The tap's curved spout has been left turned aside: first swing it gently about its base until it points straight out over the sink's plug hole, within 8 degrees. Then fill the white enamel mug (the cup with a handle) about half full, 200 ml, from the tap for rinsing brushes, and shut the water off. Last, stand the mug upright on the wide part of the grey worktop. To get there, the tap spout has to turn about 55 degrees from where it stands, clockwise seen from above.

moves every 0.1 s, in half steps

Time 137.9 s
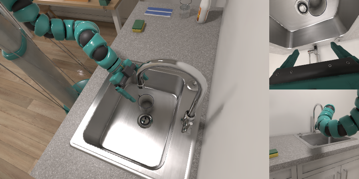C557 R490638335559575469545502589110e432608404

R507606532505492508500
R506610534507490509500
R505604531505490508500
R504602533505490508500
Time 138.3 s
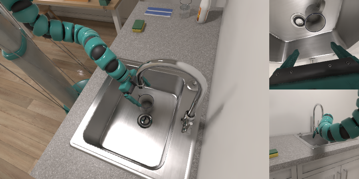C557 R493662341556579475539501592110e429620405

R500586528506492506500
R498564522504494505500
R496538514
R497514505500498500500
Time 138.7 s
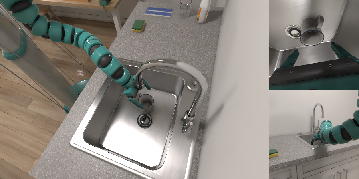C557 R493676346554582480535500594110e426626405

hold
hold
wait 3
R498496499
hold
